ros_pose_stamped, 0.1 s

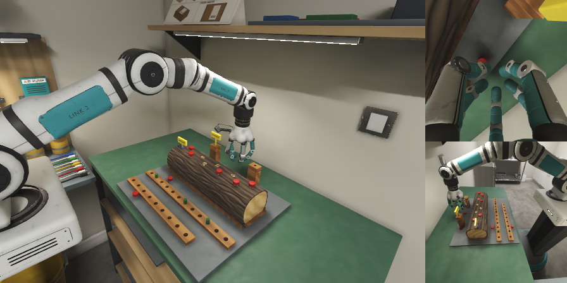R 779 -16 99, 3 2 -100, 95 -31 2, 31, tips 0 -27 146, 20 -7 146, 13 17 146, -13 18 146, -21 -7 146. Base. Camera 132 -538 561, 62 66 -43, 74 -67 4
pose: {position: {x: 0.7794, y: -0.0157, z: 0.0988}, orientation: {x: 0.810, y: 0.586, z: 0.016, w: 0.001}}
gripper: {position: 0.0305}
thumb: {thumb_x: 0.0000, thumb_y: -0.0267, thumb_z: 0.1463}
index: {index_x: 0.0204, index_y: -0.0066, index_z: 0.1458}
middle: {middle_x: 0.0128, middle_y: 0.0172, middle_z: 0.1458}
ring: {ring_x: -0.0125, ring_y: 0.0177, ring_z: 0.1457}
little: {little_x: -0.0205, little_y: -0.0066, little_z: 0.1458}
base: {forward: 0.0000, left: 0.0000, turn_left: 0.000}

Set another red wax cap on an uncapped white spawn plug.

pose: {position: {x: 0.7746, y: -0.0188, z: 0.0986}, orientation: {x: 0.835, y: 0.550, z: 0.009, w: 0.001}}
gripper: {position: 0.0316}
thumb: {thumb_x: 0.0000, thumb_y: -0.0277, thumb_z: 0.1463}
index: {index_x: 0.0217, index_y: -0.0071, index_z: 0.1465}
middle: {middle_x: 0.0128, middle_y: 0.0182, middle_z: 0.1458}
ring: {ring_x: -0.0135, ring_y: 0.0177, ring_z: 0.1457}
little: {little_x: -0.0205, little_y: -0.0066, little_z: 0.1468}
